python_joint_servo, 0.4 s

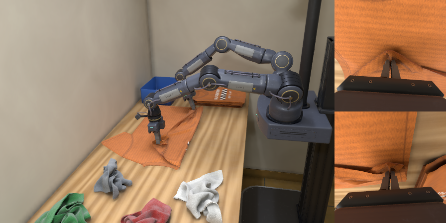R joints 3 73 -5 52 -16 73 6, 562 -223 30, -34 0 -94, -2 -100 0, 4. L joints 3 81 -6 33 -15 70 1, 661 227 33, -9 0 -100, -1 -100 0, 4. Torso joints 571. Base. Camera 229 1500 809, 26 -87 -41, -96 -26 -5
right.servo_j([0.056, 1.282, -0.095, 0.916, -0.278, 1.282, 0.104])
right.gripper.move(0.004)
left.servo_j([0.055, 1.408, -0.109, 0.582, -0.264, 1.223, 0.025])
left.gripper.move(0.004)
torso.move(0.571)
base.move(0.000, 0.000, 0.000)

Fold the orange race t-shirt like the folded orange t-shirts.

right.servo_j([0.054, 1.277, -0.095, 0.917, -0.277, 1.299, 0.104])
right.gripper.move(0.000)
left.servo_j([0.049, 1.378, -0.110, 0.620, -0.263, 1.224, 0.030])
left.gripper.move(0.000)
